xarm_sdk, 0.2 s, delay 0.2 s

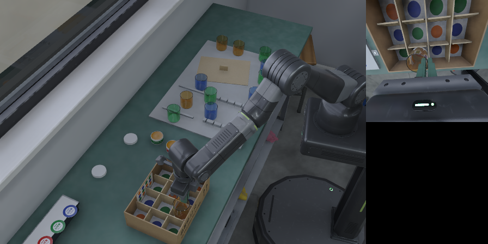R 525 480 924, 0 1 -100, -17 -99 -1, 5. Base. Camera 310 1194 2066, 20 -66 -72, -96 -28 -1
arm.set_servo_cartesian([525.4, 480.2, 923.6, -179.4, 0.0, -9.7])
arm.set_gripper_position(36)
base.move(0.0, 0.0, 0.0)

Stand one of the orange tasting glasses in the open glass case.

arm.set_servo_cartesian([526.1, 480.2, 897.6, -179.3, 0.0, -9.7])
arm.set_gripper_position(0)
base.move(0.1, 0.1, 0.0)
